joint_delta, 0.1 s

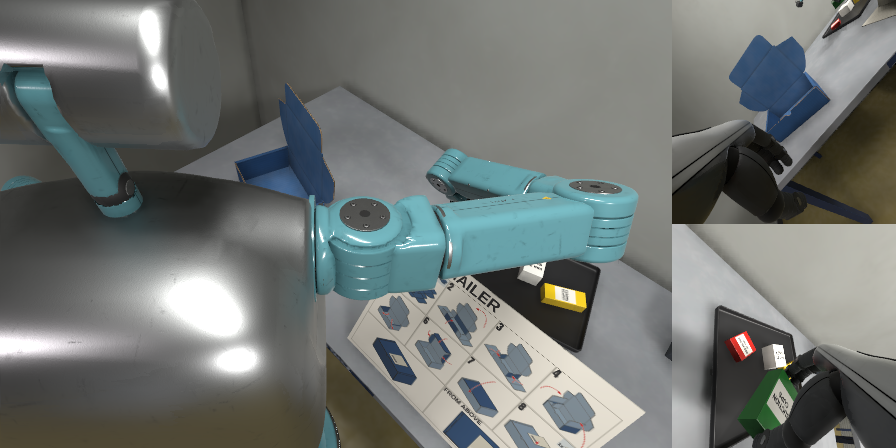R joints 85 85 -109 112 52 -95 114, 287 -543 904, -34 -1 -94, 9 -100 -2, 69, tips 15 4 124, 21 88 126, 4 88 126. L joints -6 38 -1 136 50 -70 -23, 364 221 923, 19 -1 -98, -64 76 -13, 36, tips 15 -21 124, 21 -73 126, 4 -72 125. Torso joints 348. Base. Camera -206 -197 1622, 62 -3 -79, -3 -100 1

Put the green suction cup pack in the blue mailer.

R493452513555484476497485t501519500i500488500m500492499 L500500500500500500500501t500501500i500500500m500500500 B500500500
